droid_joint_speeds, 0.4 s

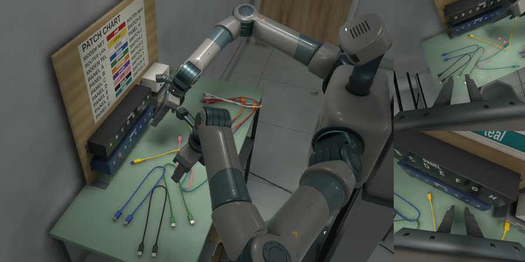R joints 102 20 -110 97 -111 58 -113, 726 -14 105, 49 16 -86, 33 -95 1, 30. L joints 132 73 -108 135 -81 82 -134, 474 335 262, 36 -10 -93, -27 -96 0, 36. Torso joints 632. Base. Camera 210 977 1054, 24 -70 -67, -94 -34 2

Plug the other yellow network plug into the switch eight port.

[-0.16, -0.36, 0.05, -0.34, 0.05, -0.22, -0.40, 0.74, 0.00, 0.00, 0.00, 0.00, 0.00, 0.00, 0.00, 0.72, 0.001, 0.000, 0.000, 0.000]
